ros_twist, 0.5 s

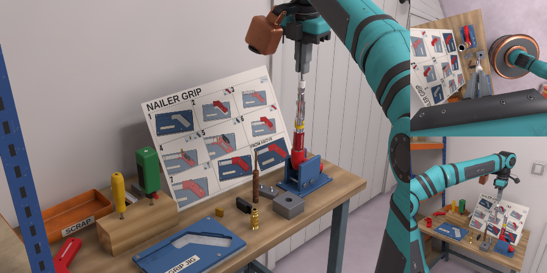R 411 296 1150, 0 0 -100, -35 -94 0, 5. Base. Camera -683 -73 1615, 75 44 -49, 48 -87 -4

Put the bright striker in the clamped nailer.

twist: {linear: {x: 0.100, y: 0.039, z: 0.057}, angular: {x: 0.01, y: 0.00, z: 0.00}}
gripper: {position: 0.000}
cmd_vel: {linear: {x: 0.000, y: 0.000}, angular: {z: 0.000}}
